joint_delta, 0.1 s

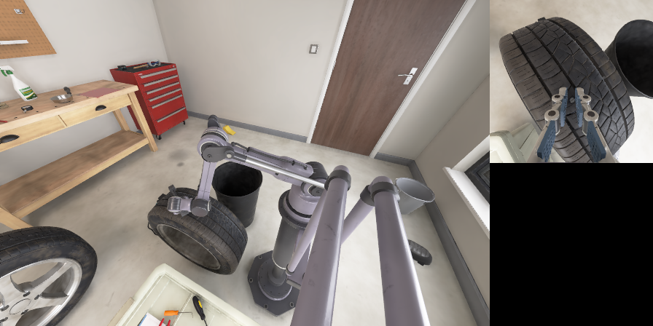R joints -23 68 164 -33 79 -123, 526 84 685, 39 -42 -82, -54 -82 16, 13. Camera 37 403 1396, 33 -69 -64, -90 -43 0

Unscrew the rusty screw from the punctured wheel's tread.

R500493472500532558499
